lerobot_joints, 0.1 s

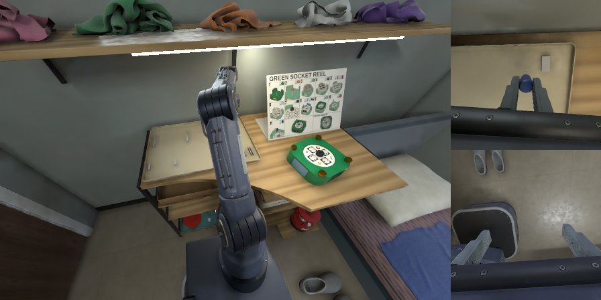R joints -12 -5 -24 109 -23 72 -5, 328 -347 842, 0 0 -100, 0 -100 0, 110. L joints 100 22 32 59 -18 77 12, 133 744 839, 2 10 -99, 100 -9 1, 19. Torso joints 295. Base. Head 78 47. Camera -14 80 1309, 14 67 -73, 98 -20 0
{"right_j1.pos": -12.4, "right_j2.pos": -4.9, "right_j3.pos": -24.0, "right_j4.pos": 109.4, "right_j5.pos": -22.7, "right_j6.pos": 72.3, "right_j7.pos": -5.0, "right_grip.pos": 100, "left_j1.pos": 100.2, "left_j2.pos": 21.6, "left_j3.pos": 31.8, "left_j4.pos": 58.9, "left_j5.pos": -18.1, "left_j6.pos": 77.2, "left_j7.pos": 11.9, "left_grip.pos": 18, "t1.pos": 295.3, "forward.pos": 0.0, "left.pos": 0.0, "turn_left.pos": 0.0, "pan.pos": 78.5, "tilt.pos": 47.0}

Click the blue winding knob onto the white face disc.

{"right_j1.pos": -12.4, "right_j2.pos": -4.9, "right_j3.pos": -24.0, "right_j4.pos": 109.4, "right_j5.pos": -22.7, "right_j6.pos": 72.3, "right_j7.pos": -5.1, "right_grip.pos": 100, "left_j1.pos": 100.4, "left_j2.pos": 15.0, "left_j3.pos": 33.5, "left_j4.pos": 66.5, "left_j5.pos": -16.0, "left_j6.pos": 76.1, "left_j7.pos": 7.8, "left_grip.pos": 0, "t1.pos": 295.2, "forward.pos": 0.1, "left.pos": 0.0, "turn_left.pos": 0.0, "pan.pos": 78.4, "tilt.pos": 47.0}
